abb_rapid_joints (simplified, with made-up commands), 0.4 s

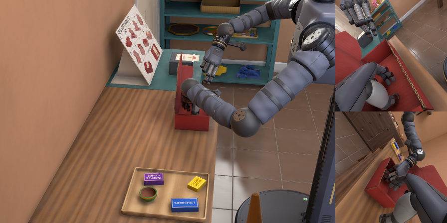R joints 37 66 -57 121 83 -40 -56, 441 -169 914, 39 11 -92, -1 99 11, 70, tips 15 4 125, 24 89 125, 6 89 126, -10 40 66, -22 39 60. L joints 45 27 -65 89 75 -59 -43, 477 11 818, 1 -2 -100, -3 100 -2, 29, tips 16 -25 125, 24 -70 126, 6 -68 125, -10 -41 66, -21 -39 60. Torso joints 734. Base. Camera 360 1553 1763, 13 -85 -51, -99 -15 0
T_ROB_R: MoveAbsJ [36.7,65.6,-57.1,120.8,83.0,-39.7,-56.2], v10, fine, tool0;
T_ROB_R: g_MoveTo 69.7;
T_ROB_R: Set_thumb [15.3,4.4,124.6];
T_ROB_R: Set_index [24.1,89.2,125.1];
T_ROB_R: Set_middle [6.1,89.1,125.7];
T_ROB_R: Set_ring [-9.7,39.8,66.1];
T_ROB_R: Set_little [-21.6,39.0,59.8];
T_ROB_L: MoveAbsJ [44.9,27.0,-65.2,88.7,75.5,-59.0,-42.6], v10, fine, tool0;
T_ROB_L: g_MoveTo 28.6;
T_ROB_L: Set_thumb [15.6,-25.5,124.6];
T_ROB_L: Set_index [24.3,-70.2,126.2];
T_ROB_L: Set_middle [6.1,-68.0,125.3];
T_ROB_L: Set_ring [-9.6,-40.6,65.7];
T_ROB_L: Set_little [-21.0,-39.2,59.6];
Set_torso [734.1];
Set_base [0.0,0.0,0.0];

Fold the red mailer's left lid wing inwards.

T_ROB_R: MoveAbsJ [38.7,55.2,-59.8,124.7,61.7,-47.8,-38.5], v200, fine, tool0;
T_ROB_R: Set_thumb [15.4,5.1,124.6];
T_ROB_R: Set_index [24.0,89.2,125.1];
T_ROB_R: Set_middle [6.1,89.3,125.7];
T_ROB_R: Set_ring [-9.7,39.8,66.2];
T_ROB_R: Set_little [-21.2,39.1,59.2];
T_ROB_L: MoveAbsJ [47.6,28.7,-64.1,94.3,75.5,-63.5,-37.3], v100, fine, tool0;
T_ROB_L: g_MoveTo 32.9;
T_ROB_L: Set_thumb [14.2,-19.4,125.5];
T_ROB_L: Set_index [24.0,-67.2,125.0];
T_ROB_L: Set_middle [6.1,-67.2,125.1];
T_ROB_L: Set_little [-20.6,-39.3,59.9];
